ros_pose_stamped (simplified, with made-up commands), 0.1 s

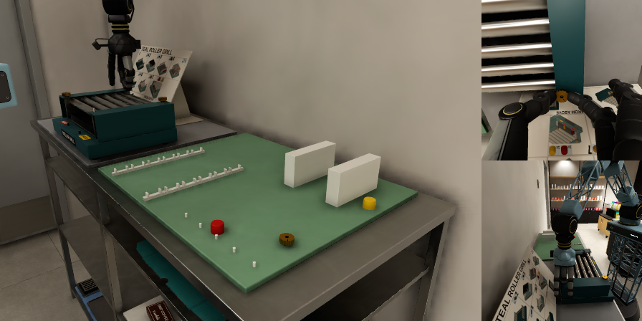R 757 208 164, 0 0 -100, 47 88 0, 18, tips 0 -22 175, 30 94 176, 0 20 177, -30 95 176. Base. Camera -227 -853 384, 81 47 -36, 50 -86 0
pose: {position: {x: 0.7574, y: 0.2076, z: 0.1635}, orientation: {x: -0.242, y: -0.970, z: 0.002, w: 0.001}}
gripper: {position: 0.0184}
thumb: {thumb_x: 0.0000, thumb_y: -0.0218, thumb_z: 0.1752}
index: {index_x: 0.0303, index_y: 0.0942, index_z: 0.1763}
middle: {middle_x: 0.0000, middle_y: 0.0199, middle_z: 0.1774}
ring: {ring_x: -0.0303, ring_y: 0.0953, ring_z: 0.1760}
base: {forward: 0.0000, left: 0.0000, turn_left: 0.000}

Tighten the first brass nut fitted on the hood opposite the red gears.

pose: {position: {x: 0.7572, y: 0.2067, z: 0.1639}, orientation: {x: -0.245, y: -0.969, z: 0.000, w: 0.001}}
gripper: {position: 0.0034}
thumb: {thumb_x: 0.0000, thumb_y: -0.0084, thumb_z: 0.1701}
index: {index_x: 0.0303, index_y: 0.0941, index_z: 0.1764}
middle: {middle_x: 0.0000, middle_y: -0.0017, middle_z: 0.1684}
ring: {ring_x: -0.0303, ring_y: 0.0954, ring_z: 0.1759}
